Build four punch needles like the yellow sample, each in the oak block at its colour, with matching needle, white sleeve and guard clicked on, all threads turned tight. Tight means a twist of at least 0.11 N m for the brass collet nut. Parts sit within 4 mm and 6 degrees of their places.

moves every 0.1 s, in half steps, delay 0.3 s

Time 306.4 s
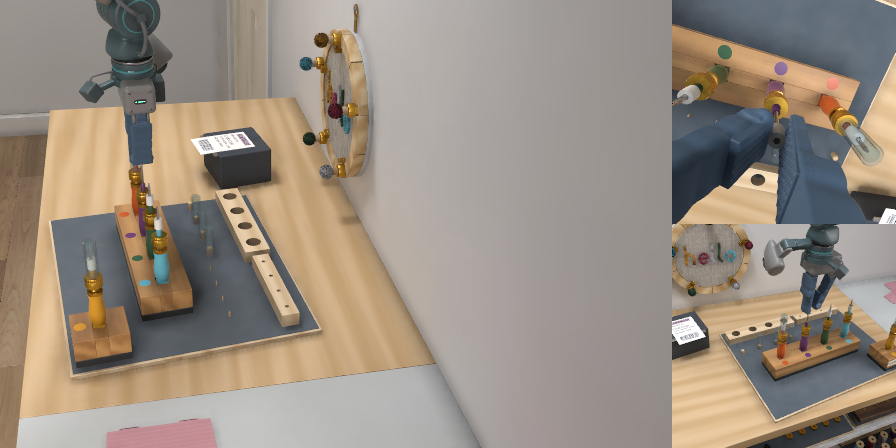C530 R427656560498600505467495594010e373525515

R499524498
R499516498
R499508498
hold
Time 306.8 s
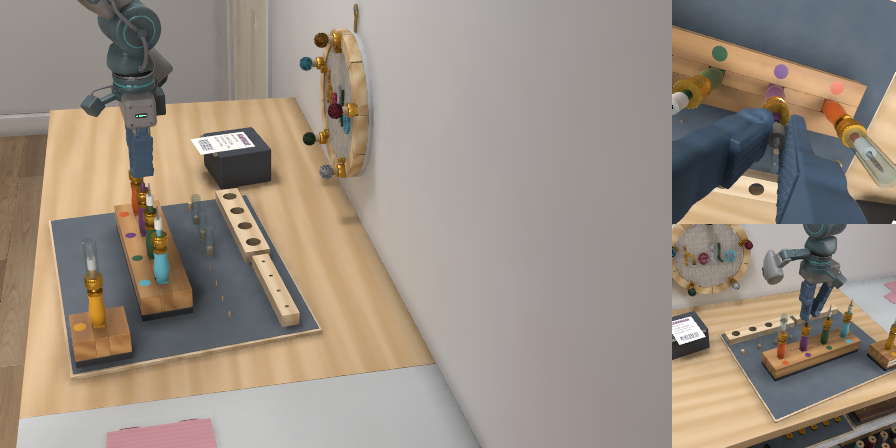C530 R427662560498600505466495594010e376527517

hold
hold
R498498499500500500518
hold
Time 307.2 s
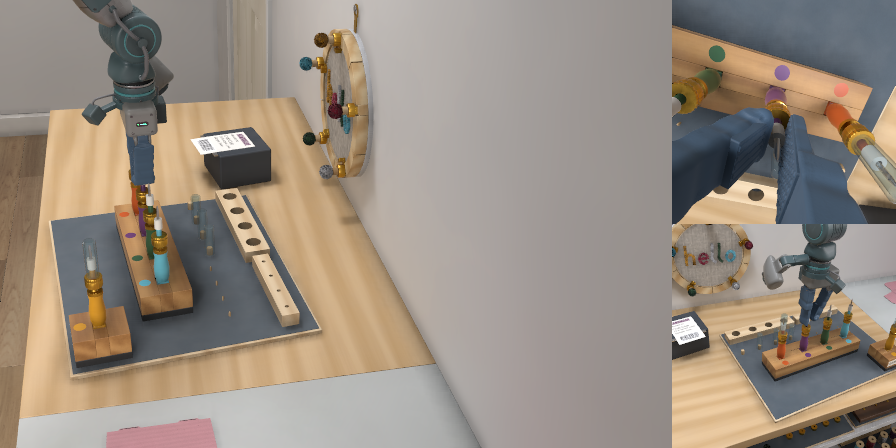C530 R427664560498600505466495594010e377529518

hold
hold
hold
R496490499
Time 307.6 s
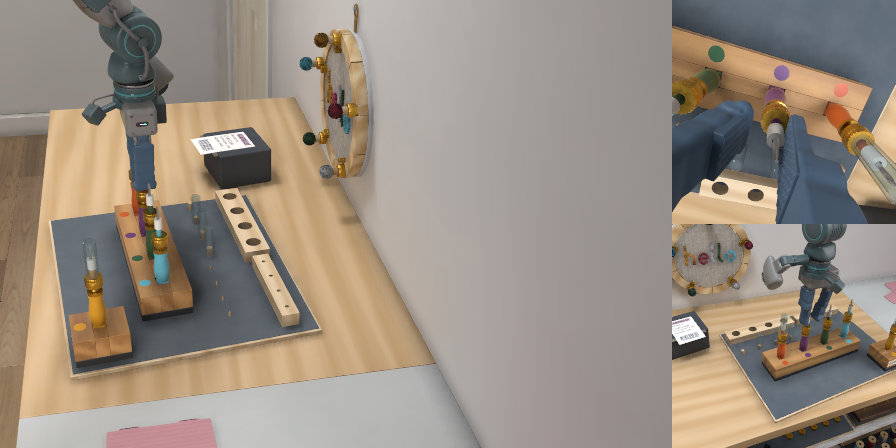C530 R427664561498600505466495594028e377529518

R496478501
R498462501
R498450499
R498448499
R501450504
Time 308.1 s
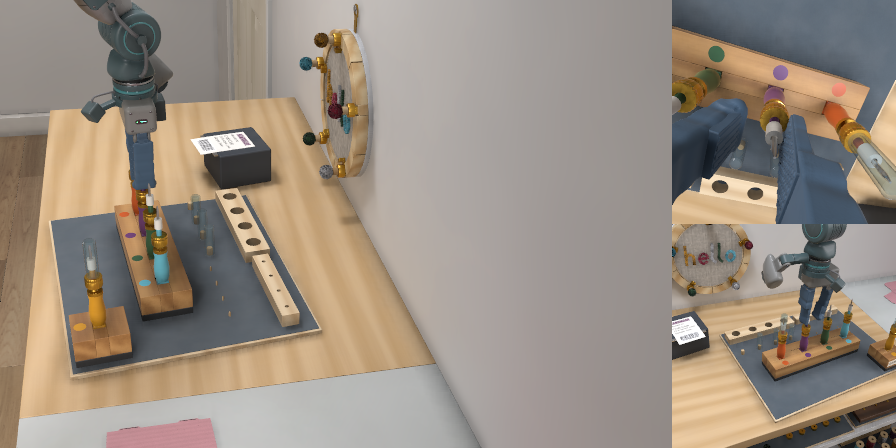C530 R426662561498600505466495594028e375527517

R508464515500496500500
R513482527500492500500
R521502544498482499500
R527516556498472499500
